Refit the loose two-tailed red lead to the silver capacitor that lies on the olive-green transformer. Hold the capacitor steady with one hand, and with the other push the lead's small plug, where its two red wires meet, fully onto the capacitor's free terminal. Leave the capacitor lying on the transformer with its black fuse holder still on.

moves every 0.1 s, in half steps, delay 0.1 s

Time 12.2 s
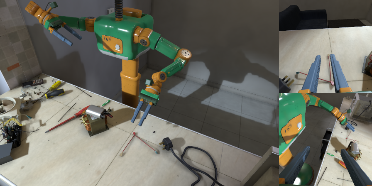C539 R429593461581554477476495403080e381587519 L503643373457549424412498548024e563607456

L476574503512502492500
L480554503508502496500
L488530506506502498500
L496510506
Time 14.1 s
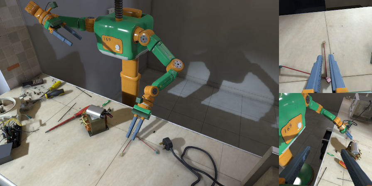C539 R429593461581554477476495403080e381586519 L498664369460557428413500548016e554618451

L498508498500500498500
hold
hold
hold
L502500502
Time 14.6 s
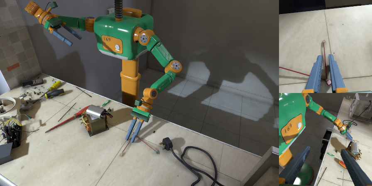C539 R429593461581554477476495403080e381586519 L498666369461557428412501548016e552620450

L502504502
L500506504
L500506504
L500506502
L500506502
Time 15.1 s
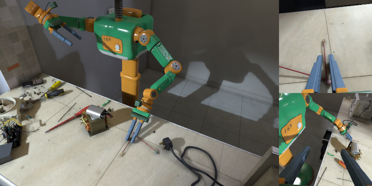C539 R429593461581554477476495403080e381586519 L498667369461557428412501548016e552621450

L500504502
L500506502
L500500502
hold
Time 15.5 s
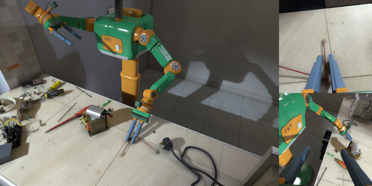C539 R429593461581554477476495403080e381586519 L498668369461557428412501548016e552621450

hold
hold
hold
hold
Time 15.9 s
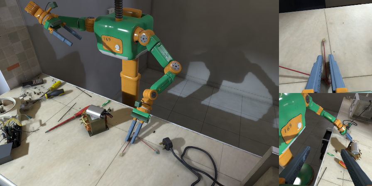C539 R429593461581554477476495403080e381587519 L498668369461557428412501548016e552621450

hold
L502498502500500500484
hold
hold
hold
